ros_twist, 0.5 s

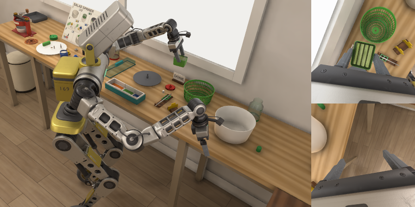R 607 -298 157, 36 -4 -93, -10 -100 0, 110. L 507 333 244, 40 4 -91, -36 -91 -19, 59. Base. Camera 330 -1253 1081, 3 80 -60, 100 2 8

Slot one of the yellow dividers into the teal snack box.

right_twist: {linear: {x: 0.001, y: 0.001, z: -0.001}, angular: {x: 0.00, y: 0.00, z: 0.00}}
right_gripper: {position: 0.110}
left_twist: {linear: {x: -0.002, y: 0.002, z: 0.001}, angular: {x: 0.00, y: 0.00, z: 0.00}}
left_gripper: {position: 0.056}
cmd_vel: {linear: {x: -0.175, y: -0.027}, angular: {z: 0.613}}
